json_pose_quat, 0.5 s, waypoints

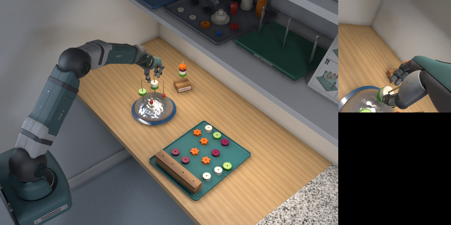R 700 289 158, 0 6 -100, 95 31 2, 34, tips 15 22 125, 21 71 125, 4 71 125. Camera -37 -920 1316, 40 59 -70, 82 -57 -1
{"arm": {"position": [0.700, 0.289, 0.158], "rotation": [0.018, -0.585, -0.811, -0.026], "gripper": 0.034, "thumb": [0.015, 0.022, 0.125], "index": [0.021, 0.071, 0.125], "middle": [0.004, 0.071, 0.125]}}

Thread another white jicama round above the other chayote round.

{"arm": {"position": [0.711, 0.215, 0.201], "rotation": [0.016, -0.623, -0.782, -0.023]}}
